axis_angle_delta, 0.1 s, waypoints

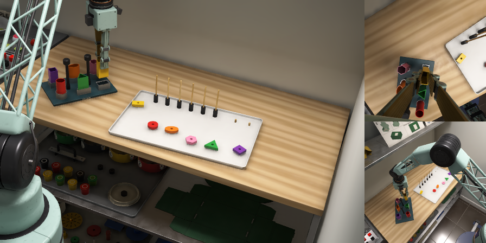R 868 225 984, 0 0 -100, -60 -80 0, 21. Base. Camera -692 -731 1987, 76 29 -57, 40 -91 7

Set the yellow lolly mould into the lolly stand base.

position: 0.0 0.0 -2.8; gripper: 0.0
base: 0.0 0.0 0.0
